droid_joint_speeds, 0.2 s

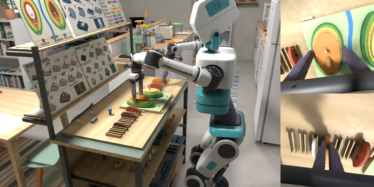R joints 105 77 -101 123 84 -82 -130, 427 -342 931, 25 -2 -97, 6 100 0, 9. L joints 112 16 -114 80 -65 78 -131, 508 71 945, 0 0 -100, -14 -99 0, 84. Torso joints 326. Base. Camera 8 1482 1574, 30 -88 -38, -95 -31 -4

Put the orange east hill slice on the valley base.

[0.03, 0.00, 0.03, 0.00, 0.04, -0.05, -0.01, 1.00, 0.05, 0.01, 0.03, 0.01, 0.03, 0.05, 0.01, 0.34, 0.001, 0.000, 0.000, 0.00]
